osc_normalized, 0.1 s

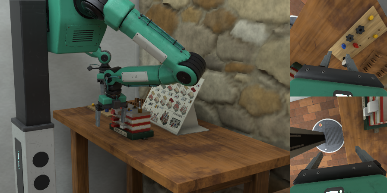R 198 -64 946, -1 19 -98, 100 0 -1, 110. L 452 487 941, 0 0 -100, 82 57 0, 47. Base. Camera -639 -1700 1457, 51 83 -21, 85 -53 0

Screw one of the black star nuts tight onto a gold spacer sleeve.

[0.000, 0.000, 0.000, 0.000, 0.000, 0.000, -1.00, 0.016, 0.111, -0.072, -0.008, 0.012, 0.139, 0.14, 0.000, 0.000, 0.000]
